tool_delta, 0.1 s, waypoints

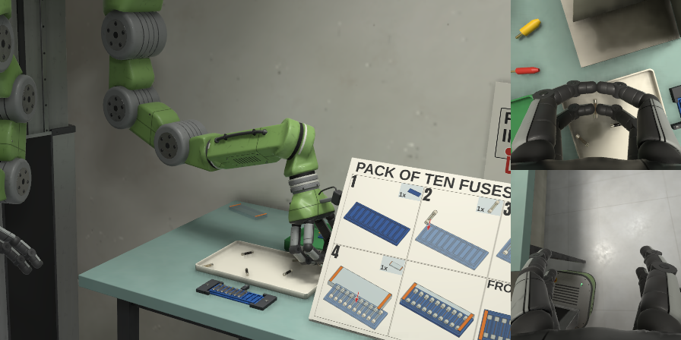R -416 533 1169, 54 82 -19, -51 13 -85, 126, tips 18 -74 147, 18 74 147, -18 74 147, -18 -74 147. L 159 557 1366, 28 91 -30, -73 0 -68, 0, tips 18 7 130, 18 -6 130, -18 -9 130, -18 8 131. Base. Camera 590, 1 26 97, 100 -4 0

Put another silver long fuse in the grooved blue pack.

R500500500 L502500497500499499501t500498499i500503498m500504498r500496498 B500500500
